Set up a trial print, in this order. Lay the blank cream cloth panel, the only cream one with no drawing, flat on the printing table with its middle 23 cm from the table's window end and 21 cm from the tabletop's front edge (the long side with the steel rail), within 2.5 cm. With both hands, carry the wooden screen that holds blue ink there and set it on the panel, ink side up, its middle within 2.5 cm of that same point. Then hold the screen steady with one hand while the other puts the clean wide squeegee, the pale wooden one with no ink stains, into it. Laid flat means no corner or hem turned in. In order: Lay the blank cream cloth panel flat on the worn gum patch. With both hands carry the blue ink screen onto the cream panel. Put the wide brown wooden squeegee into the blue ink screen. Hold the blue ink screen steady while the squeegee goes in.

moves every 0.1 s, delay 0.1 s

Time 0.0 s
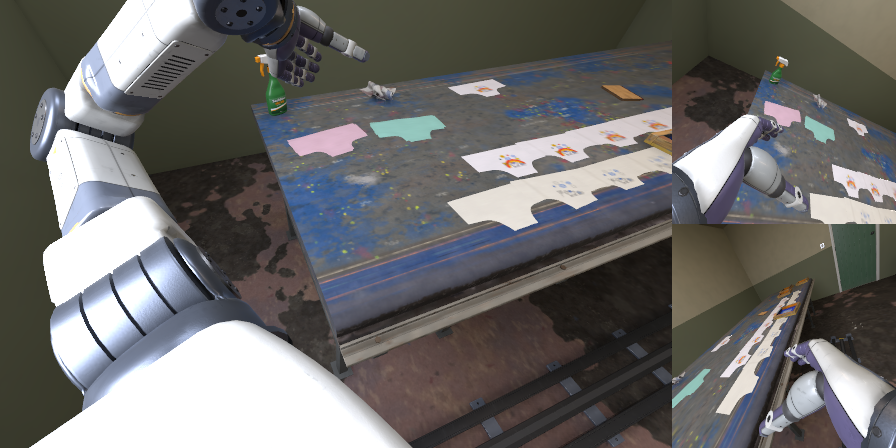C546 R621579293476548585595495530096t515488623i521606624m504606625r487607622l472604602e586626202 L500537371575551542560472425096t515512623i521394624m504394625r487393622l472396602e413553341 E548547

hold
B501499502
B505498508
B511496515
B517493523
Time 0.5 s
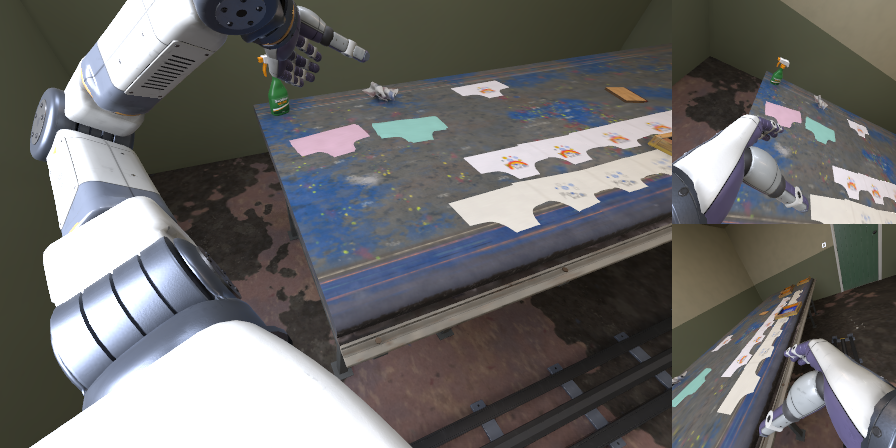C546 R621579293476548585595495530096t515488623i521606624m504606625r487607622l472604602e586626201 L500537371576550542560472425096t515512623i521394624m504394625r487393622l472396602e413553341 E548547

B523490531
B529488539
B533485545
B537480551
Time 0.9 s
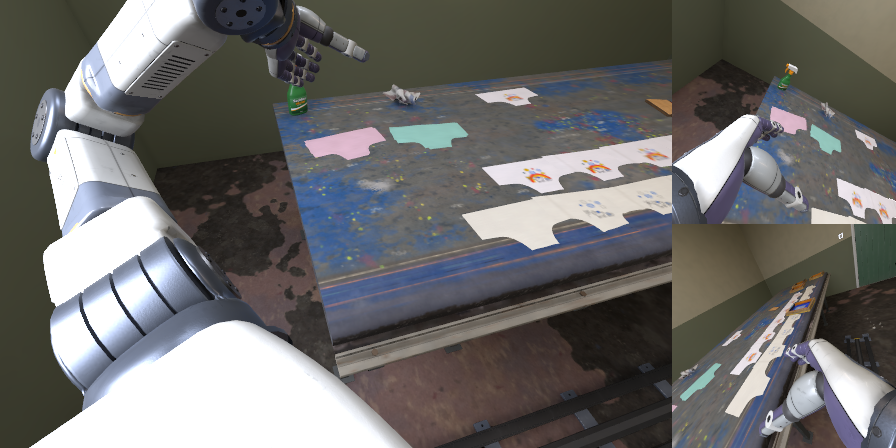C547 R621579293476548585595495530096t515488623i521606624m504606625r487607622l472604602e584626200 L500537371576550542560472425096t515512623i521394624m504394625r487393622l472396602e413553342 E548547

B541476556
B546473562
B549468567
B550462570
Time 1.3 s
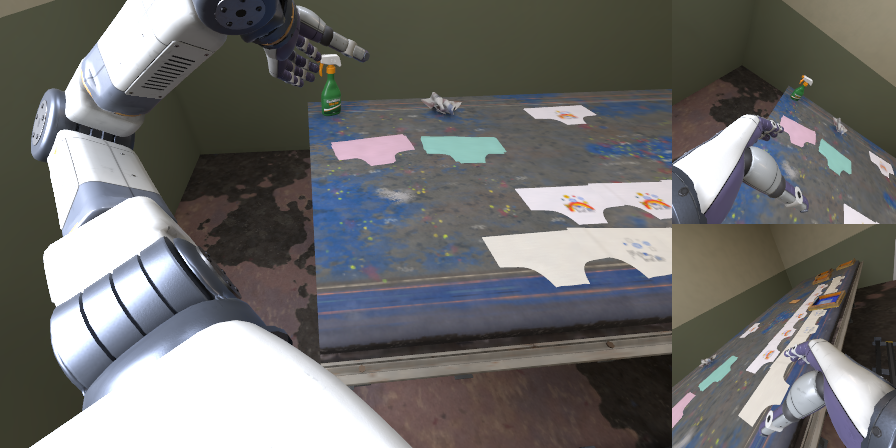C547 R621579293476548585595495530096t515488623i521606624m504606625r487607622l472604602e587626202 L500537371576550542560472425096t515512623i521394624m504394625r487393622l472396602e413553341 E548547

B550458573
B551453577
B549448578
B546445577
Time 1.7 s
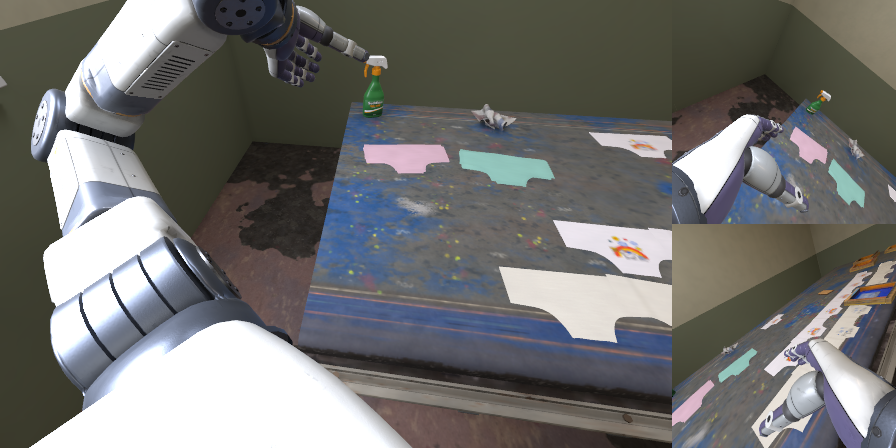C547 R621579293476548585595495530096t515488623i521606624m504606625r487607622l472604602e582626200 L500537371576550542560472425096t515512623i521394624m504394625r487393622l472396602e412553344 E548547

B544443579
B540441578
B534440576
B529441573
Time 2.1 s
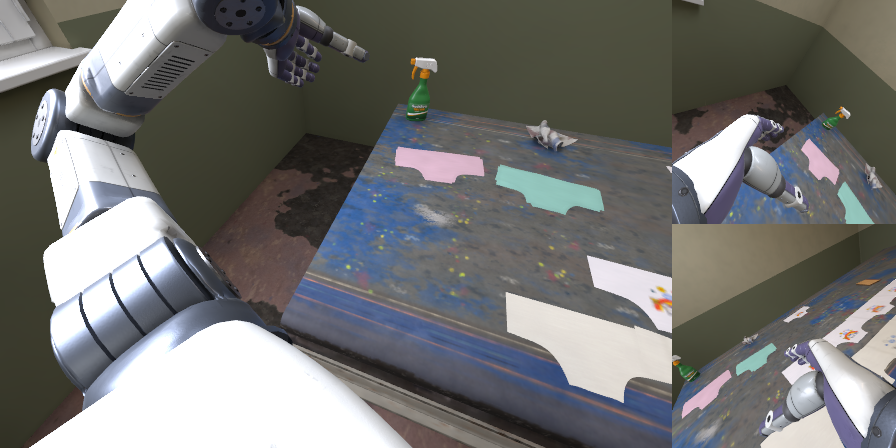C547 R621579293476548585595495530096t515488623i521606624m504606625r487607622l472604602e586626202 L500537370576551542560472425096t515512623i521394624m504394625r487393622l472396602e413553340 E548547

B525443570
B521445567
B516449562
B511453556
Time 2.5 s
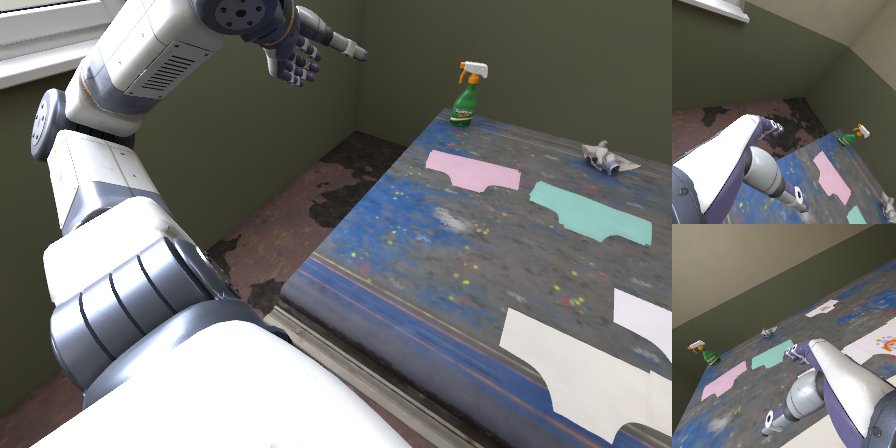C546 R621580293476548585595495530096t515488623i521606624m504606625r487607622l472604602e583626202 L500537371575551542560472425096t515512623i521394624m504394625r487393622l472396602e413553344 E548547

B508458551
B507463546
B504469539
B502476531
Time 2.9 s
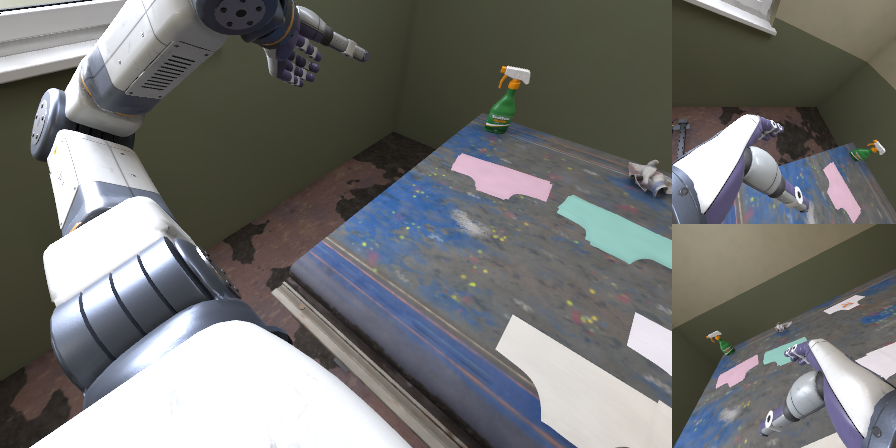C546 R621580293476548585595495530096t515488623i521606624m504606625r487607622l472604602e585626202 L500537371575551542560472425096t515512623i521394624m504394625r487393622l472396602e413553343 E548547

B501482524
B500487517
B500493509
hold
